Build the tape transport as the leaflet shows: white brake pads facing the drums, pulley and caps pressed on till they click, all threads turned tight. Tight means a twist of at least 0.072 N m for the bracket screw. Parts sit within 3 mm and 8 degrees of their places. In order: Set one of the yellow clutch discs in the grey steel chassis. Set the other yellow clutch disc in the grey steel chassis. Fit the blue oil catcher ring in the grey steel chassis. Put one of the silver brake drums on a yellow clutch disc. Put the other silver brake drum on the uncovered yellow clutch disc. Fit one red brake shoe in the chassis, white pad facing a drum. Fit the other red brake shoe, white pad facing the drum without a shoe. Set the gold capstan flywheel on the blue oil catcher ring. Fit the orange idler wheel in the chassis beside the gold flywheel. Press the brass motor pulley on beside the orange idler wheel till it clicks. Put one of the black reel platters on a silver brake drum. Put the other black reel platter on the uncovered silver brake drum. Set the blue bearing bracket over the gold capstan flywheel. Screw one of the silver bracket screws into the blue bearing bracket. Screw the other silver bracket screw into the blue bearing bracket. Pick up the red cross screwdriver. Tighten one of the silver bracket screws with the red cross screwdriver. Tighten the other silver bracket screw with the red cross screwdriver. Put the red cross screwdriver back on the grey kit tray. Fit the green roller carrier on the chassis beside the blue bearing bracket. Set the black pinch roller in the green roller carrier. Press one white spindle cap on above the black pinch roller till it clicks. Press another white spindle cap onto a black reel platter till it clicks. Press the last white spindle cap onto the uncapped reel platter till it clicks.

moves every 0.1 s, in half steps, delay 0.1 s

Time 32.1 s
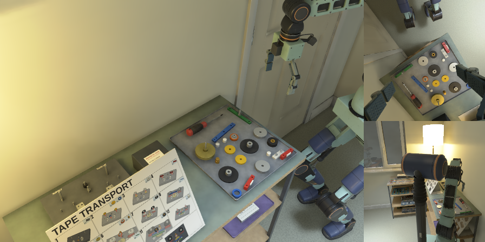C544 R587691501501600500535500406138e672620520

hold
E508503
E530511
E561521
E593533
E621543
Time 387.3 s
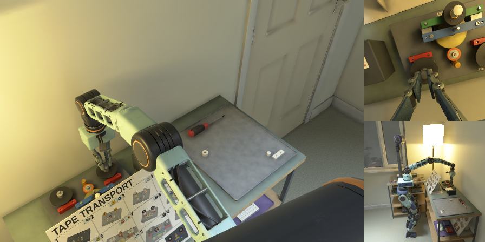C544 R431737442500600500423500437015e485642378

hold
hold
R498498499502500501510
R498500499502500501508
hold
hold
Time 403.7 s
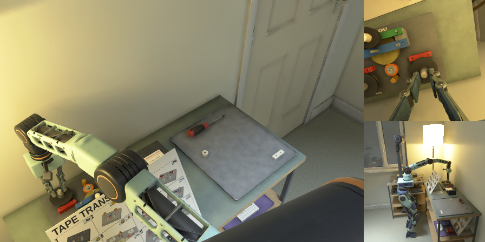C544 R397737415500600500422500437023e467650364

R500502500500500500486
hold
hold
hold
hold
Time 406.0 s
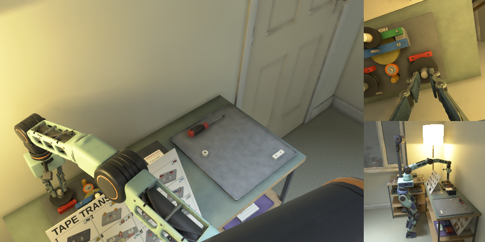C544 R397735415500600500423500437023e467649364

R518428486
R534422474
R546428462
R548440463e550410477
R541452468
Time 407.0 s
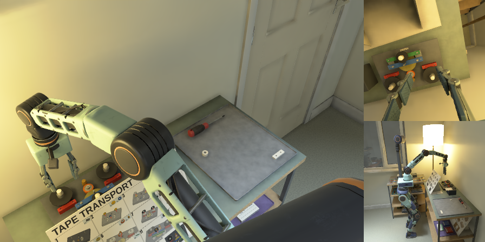C544 R411709404500600500423500437060e481619356

hold
hold
hold
hold
hold
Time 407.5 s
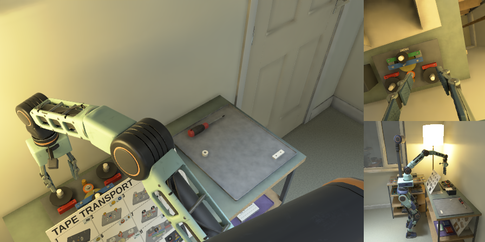C544 R410710404500600500423500437060e481619356

hold
hold
hold
hold
hold
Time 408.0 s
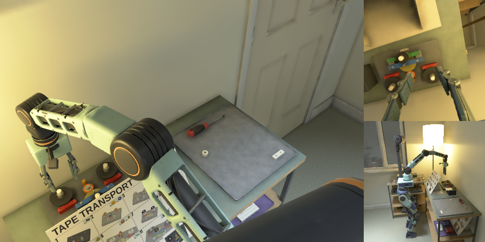C544 R410710404500600500423500437060e481619356

done
